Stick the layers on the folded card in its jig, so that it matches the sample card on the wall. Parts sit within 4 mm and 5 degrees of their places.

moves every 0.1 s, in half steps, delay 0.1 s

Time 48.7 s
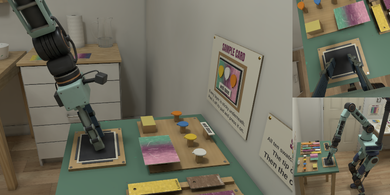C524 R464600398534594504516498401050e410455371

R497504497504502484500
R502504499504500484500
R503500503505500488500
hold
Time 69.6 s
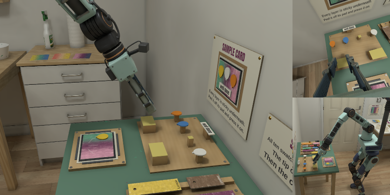C524 R506586427550586507515499401039e420471380

R590502544
R571514535503500497500
R545526524
R521524515
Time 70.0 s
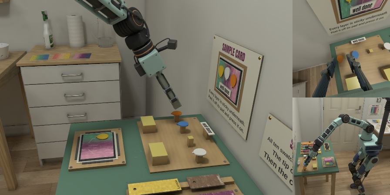C524 R522586434550586507515499401044e427484380

R507518508
R501510504
R501506502500500500500
hold
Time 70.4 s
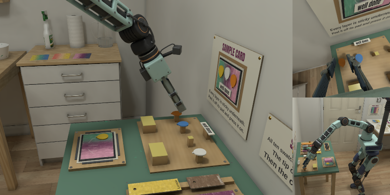C524 R525590435551586508515500401044e428489382

R498502501
hold
hold
hold
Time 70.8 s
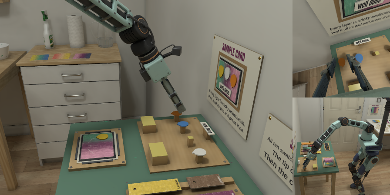C524 R525590435551586508515500401044e428489382

R501512502
R499522502500498500500
R499524502
R499516502
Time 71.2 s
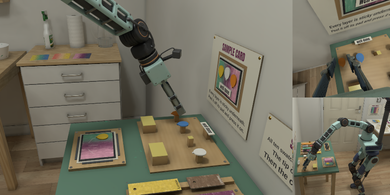C524 R525594436551586508516500401044e429491382

R499510502
hold
hold
R500498500500500500483
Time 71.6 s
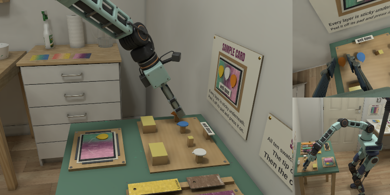C524 R525595436551586508516500401044e429492383

hold
hold
hold
R500498500
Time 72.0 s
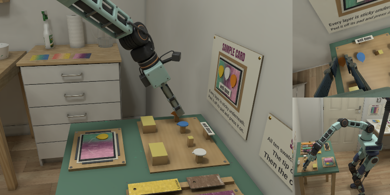C524 R525595436551586508516500401029e429492383

R500488500
R497474497
R483466486
R467466474
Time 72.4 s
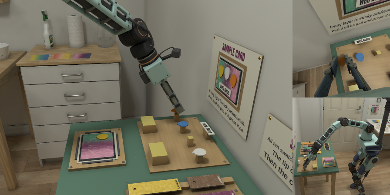C524 R524592436551586508516500401029e429490382

R448480457
R431496443
R422504435e452424500
R422502435
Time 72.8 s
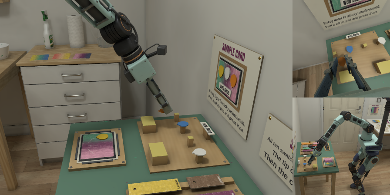C524 R509588424551585509516500401029e420470380

R422504434
R422506434
R420508436
R419508437
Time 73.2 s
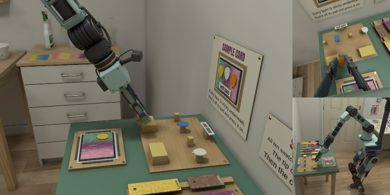C524 R494589411551585509516501401029e410461384

R418506435496500501500
R422504434
R429512436
R438520445
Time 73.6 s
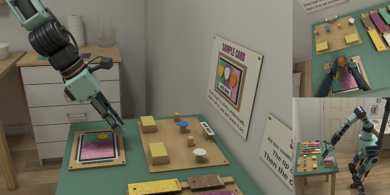C524 R475590396551585509516500401029e389459403

R458532463
R479536479
R493530492
R498516499
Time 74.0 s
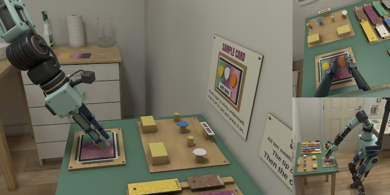C524 R469596390551586508516500401029e388466411

R498508501
hold
R501502502
hold
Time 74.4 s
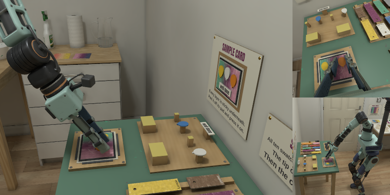C524 R469597390551586508516500401029e389467411

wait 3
R499506498
R497510497500502500500
R497512497
R498510499
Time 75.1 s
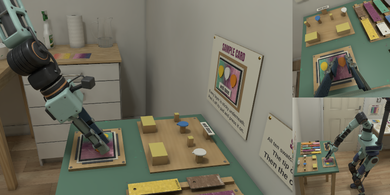C524 R468599390551586507515499401029e389469413

R500508500
R500504500500500500505
R499502498
hold
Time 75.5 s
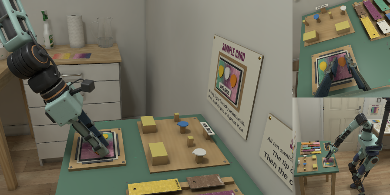C524 R468600390551586507515500401030e389470413

hold
R500500500
R502494499
R502490499
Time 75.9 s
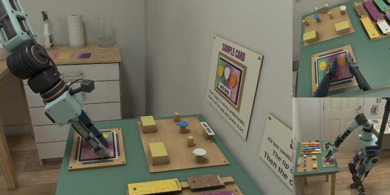C524 R468600390551586507515500401034e389469413

R502490499
R500496500
hold
R500500500500500500480
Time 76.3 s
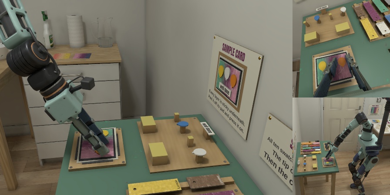C524 R468599390551586507515500401034e389468412

hold
hold
hold
hold
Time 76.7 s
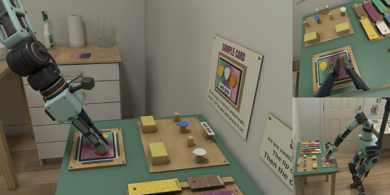C524 R468599390551586507515500401014e389468412

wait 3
R501506502
R500512500
R500512500
R500508500
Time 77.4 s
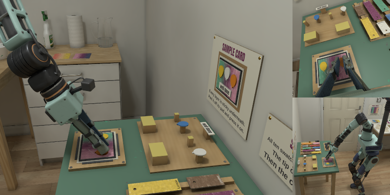C524 R468600390551586508515500401014e389469413

hold
R500508500
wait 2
R500494500
R502476499
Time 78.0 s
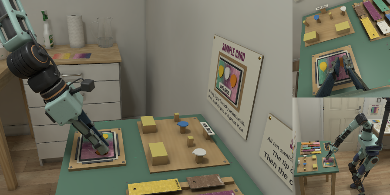C524 R468600390551586507515500401014e389469413

R516452497
R532438497502500499507
R563452494
R589474490500500500511
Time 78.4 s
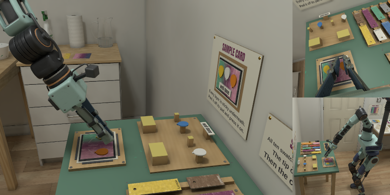C524 R475589389551585508515500401021e391458401

R603490488
R605494488501498502506
R603492488502498499500e569514429
R600492487501500498506e547538488
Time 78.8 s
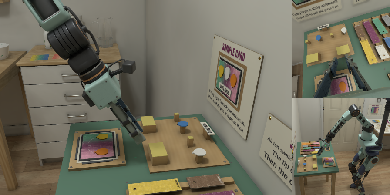C524 R498587385551586508515500401032e407459385

R596498492e536558529
R600498493500500500507
R603498488
R598500487
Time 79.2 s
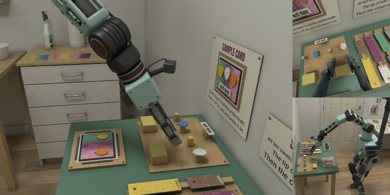C524 R517586384551586508515500401044e413470390

R579510491
R553520495
R527520498
R511516501
